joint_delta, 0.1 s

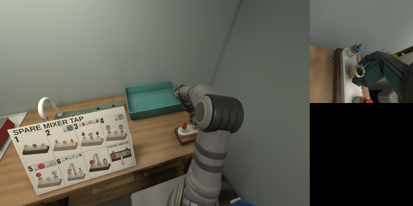R joints 38 25 22 102 -41 79 135, 377 -218 85, 0 1 -100, -70 -71 -1, 35, tips 12 16 104, 20 63 105, 5 63 105. Torso joints 478. Base. Camera 18 134 656, 70 -22 -68, -30 -95 0

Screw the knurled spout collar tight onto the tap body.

R498602470339627652692485t505520495i500490498m499490497 T499 B500500500
